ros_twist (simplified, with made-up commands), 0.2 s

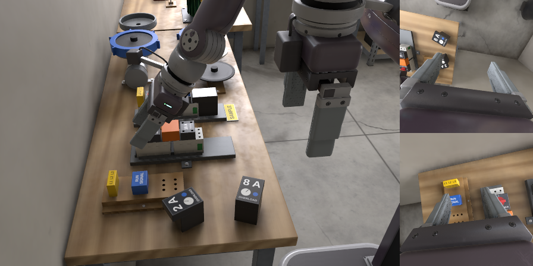R 606 -41 135, 59 1 -80, -1 -100 -2, 65. L 364 198 314, 0 0 -100, 0 100 0, 94. Base. Camera 522 557 590, -5 -78 -62, -100 8 -3

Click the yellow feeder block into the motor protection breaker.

right_twist: {linear: {x: 0.118, y: 0.152, z: -0.030}, angular: {x: 0.01, y: -0.07, z: 0.01}}
right_gripper: {position: 0.065}
left_twist: {linear: {x: 0.002, y: 0.001, z: -0.001}, angular: {x: 0.00, y: 0.00, z: 0.00}}
left_gripper: {position: 0.094}
cmd_vel: {linear: {x: 0.000, y: 0.000}, angular: {z: 0.00}}
